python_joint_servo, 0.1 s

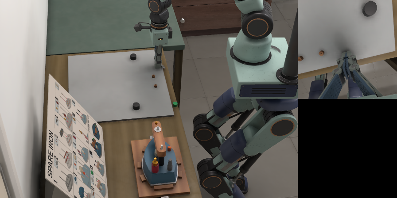R joints 8 28 -15 131 19 22 -45, 364 -124 806, 1 0 -100, 13 -99 0, 0. Torso joints 320. Base. Camera 419 1419 1988, -1 -75 -66, -100 1 1
arm.servo_j([0.132, 0.487, -0.253, 2.290, 0.326, 0.392, -0.784])
arm.gripper.move(0.000)
torso.move(0.320)
base.move(0.000, 0.000, 0.000)

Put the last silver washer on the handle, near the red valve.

arm.servo_j([0.113, 0.468, -0.272, 2.287, 0.309, 0.420, -0.766])
